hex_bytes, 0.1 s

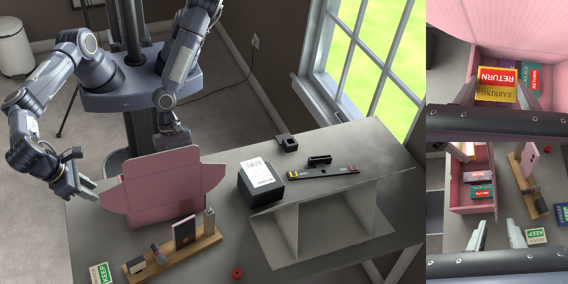R -320 953 731, 51 85 16, 31 0 -95, 34. L -100 1049 895, 17 86 -47, -94 0 -34, 64. Base. Camera 1179, 1 72 69, 100 -1 0

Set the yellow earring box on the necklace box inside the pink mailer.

800800800800800800B1F83891682B7F37F4812787800800800
